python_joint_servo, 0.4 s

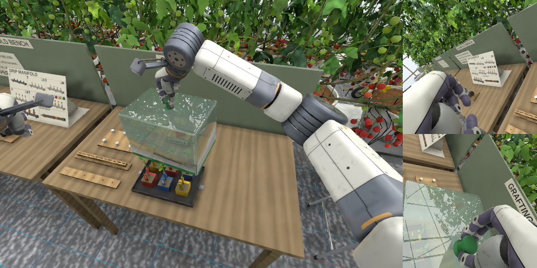R joints 79 16 -63 85 53 -84 38, 633 13 429, 0 -1 -100, 92 39 -1, 15, tips 15 32 124, 24 62 125, 6 61 125, -10 43 56, -22 41 51. L joints 41 60 -25 127 24 -96 61, 549 375 454, 35 19 -92, -81 -43 -40, 5, tips 18 -32 107, 18 -62 108, 6 -43 74, -10 -40 66, -21 -39 59. Torso joints 880. Base. Head -9 45. Camera 131 -12 774, 70 -11 -71, -15 -99 0
right.servo_j([1.377, 0.273, -1.095, 1.492, 0.919, -1.472, 0.661])
right.gripper.move(0.015)
right.move_thumb(0.015, 0.032, 0.124)
right.move_index(0.024, 0.062, 0.125)
right.move_middle(0.006, 0.061, 0.125)
right.move_ring(-0.010, 0.043, 0.056)
right.move_little(-0.022, 0.041, 0.051)
left.servo_j([0.723, 1.056, -0.444, 2.219, 0.412, -1.676, 1.061])
left.gripper.move(0.005)
left.move_thumb(0.018, -0.032, 0.107)
left.move_index(0.018, -0.062, 0.108)
left.move_middle(0.006, -0.043, 0.074)
left.move_ring(-0.010, -0.040, 0.066)
left.move_little(-0.021, -0.039, 0.059)
torso.move(0.880)
base.move(0.000, 0.000, 0.000)
head.move(-0.155, 0.784)

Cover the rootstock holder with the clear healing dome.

right.servo_j([1.250, 0.222, -1.174, 1.460, 0.856, -1.296, 0.590])
right.gripper.move(0.001)
right.move_thumb(0.016, 0.047, 0.120)
right.move_index(0.022, 0.052, 0.122)
right.move_middle(0.006, 0.054, 0.122)
right.move_ring(-0.011, 0.043, 0.056)
left.servo_j([0.723, 1.055, -0.444, 2.221, 0.413, -1.677, 1.061])
left.gripper.move(0.006)
left.move_index(0.019, -0.062, 0.108)
left.move_middle(0.006, -0.043, 0.073)
left.move_ring(-0.010, -0.041, 0.065)
left.move_little(-0.022, -0.039, 0.059)
